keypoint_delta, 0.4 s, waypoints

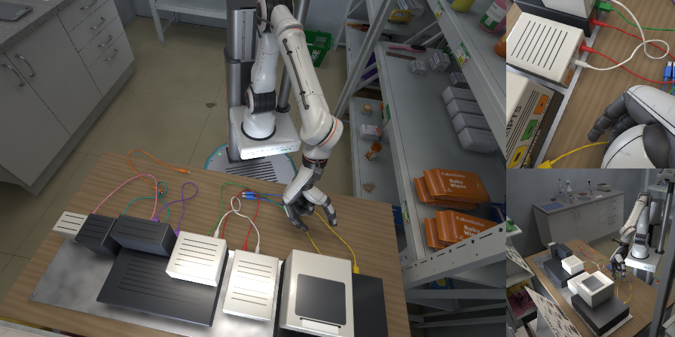R 228 692 286, 56 66 -50, -73 68 7, 45, tips 21 21 177, 22 112 179, 9 62 106, -14 57 94, -30 55 84. Base. Camera 810, 5 82 57, 100 -5 0

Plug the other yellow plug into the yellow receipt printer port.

R547481494453575535415528518t500500500i500500500m500500500r500500500l500500500 B500500500
